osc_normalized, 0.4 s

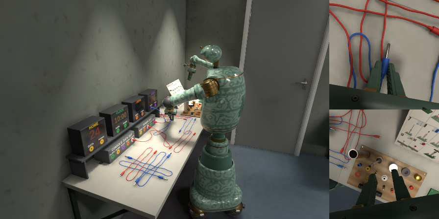R 409 -502 355, 20 15 -97, 60 -80 0, 29. L 453 -100 39, 3 -38 -93, -100 -8 0, 12. Base. Camera -164 1469 753, 38 -86 -34, -92 -40 -2

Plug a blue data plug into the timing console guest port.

[0.000, 0.000, 0.000, 0.000, 0.000, 0.000, 0.46, -0.005, 0.030, 0.062, 0.000, 0.000, 0.000, 1.00, 0.000, 0.000, 0.000]
